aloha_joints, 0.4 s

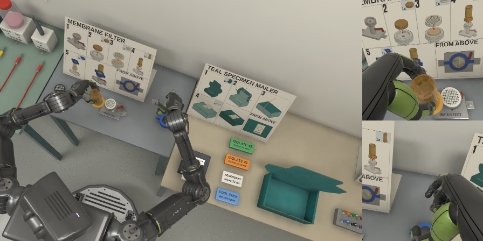R joints 62 37 -40 98 53 -83 63, 586 -153 207, 6 46 -89, 98 -20 -3, 36, tips 15 12 113, 15 82 113, 6 43 74, -10 40 66, -21 39 59. L joints 55 39 -44 116 41 -89 81, 531 132 171, 14 -42 -90, -94 -33 0, 38, tips 15 -19 124, 23 -71 125, 6 -72 125, -10 -43 56, -22 -41 51. Torso joints 375. Base. Camera 89 -236 1453, 34 -1 -94, 31 -94 13
[0.963, 0.676, -0.765, 2.023, 0.709, -1.552, 1.417, 0.39, 0.015, -0.019, 0.124, 0.023, -0.071, 0.125, 0.006, -0.072, 0.125, -0.010, -0.043, 0.056, -0.022, -0.041, 0.051, 1.087, 0.644, -0.702, 1.719, 0.919, -1.445, 1.093, 0.38, 0.015, 0.012, 0.113, 0.015, 0.082, 0.113, 0.006, 0.043, 0.074, -0.010, 0.040, 0.066, -0.021, 0.039, 0.059, 0.375, 0.000, 0.000, 0.000]

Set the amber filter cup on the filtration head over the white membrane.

[0.990, 0.622, -0.794, 1.988, 0.683, -1.576, 1.423, 0.24, 0.016, -0.032, 0.122, 0.023, -0.065, 0.124, 0.006, -0.065, 0.124, -0.010, -0.043, 0.056, -0.021, -0.041, 0.051, 1.087, 0.644, -0.701, 1.719, 0.920, -1.444, 1.093, 0.38, 0.015, 0.012, 0.113, 0.014, 0.083, 0.114, 0.006, 0.044, 0.075, -0.010, 0.040, 0.066, -0.021, 0.039, 0.059, 0.375, 0.000, 0.000, 0.000]
